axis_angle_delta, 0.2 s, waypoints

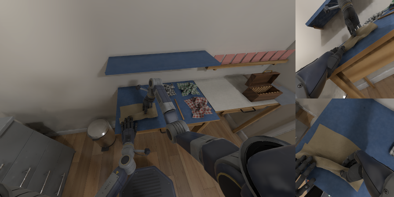R 514 -53 830, -67 22 -71, 74 13 -66, 6, tips 15 35 124, 21 57 125, 4 56 125, -13 65 122, -28 53 109. L 398 57 767, 50 0 -87, -87 -1 -50, 29, tips 56 -104 74, 27 -143 97, 4 -153 102, -18 -144 98, -40 -123 85. Base. Head -9 49. Camera 110 -11 1443, 65 -10 -75, -15 -99 0

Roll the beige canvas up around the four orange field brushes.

right position: 0.0 0.0 0.0; rotation: 0.59 0.77 -0.24 0.1; gripper: 0.5; thumb: 0.0 0.0 0.0; index: 0.0 0.0 0.0; middle: 0.0 -0.1 -0.1; ring: 0.0 0.1 0.0; little: 0.0 0.0 0.0
left position: 0.1 0.0 -0.2; index: 0.0 0.0 0.0; middle: 0.0 0.0 0.0; ring: 0.0 0.0 0.0; little: 0.0 0.0 0.1
base: 0.0 0.0 0.0
head: -0.1 0.0
